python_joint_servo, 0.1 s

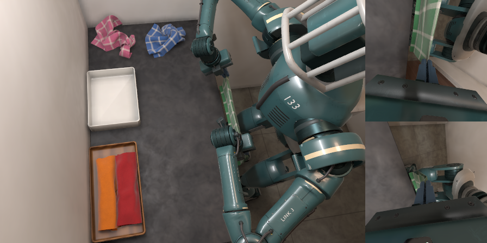R joints 94 64 -105 137 114 -92 161, 193 -221 140, -54 0 -84, -84 -1 54, 2. L joints 77 38 -87 132 -69 91 4, 196 104 137, -52 0 -85, -85 0 52, 2. Torso joints 322. Camera 511 372 1063, -12 -40 -91, -99 15 6
right.servo_j([1.639, 1.118, -1.824, 2.397, 1.995, -1.597, 2.814])
right.gripper.move(0.002)
left.servo_j([1.350, 0.669, -1.516, 2.299, -1.206, 1.587, 0.067])
left.gripper.move(0.002)
torso.move(0.322)

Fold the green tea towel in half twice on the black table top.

right.servo_j([1.608, 1.118, -1.844, 2.404, 2.003, -1.591, 2.817])
right.gripper.move(0.000)
left.servo_j([1.324, 0.665, -1.538, 2.305, -1.194, 1.571, 0.073])
left.gripper.move(0.000)
torso.move(0.323)
